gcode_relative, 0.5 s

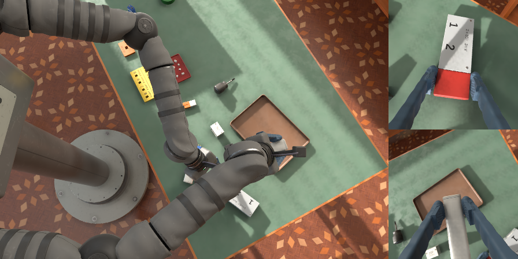R 775 68 228, 47 36 -81, 41 -90 -16, 30. L 643 -40 25, 57 -34 -75, -51 -86 0, 54. Camera 566 -124 1055, -4 25 -97, 99 11 -1

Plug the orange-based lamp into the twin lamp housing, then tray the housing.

T1 G91 G1 X4.1 Y2.1 Z-3.2 A-2.0 B-0.8 C1.0 S19.8
T2 G91 G1 X-6.8 Y17.3 Z63.5 A1.2 B0.2 C-6.6 S44.1
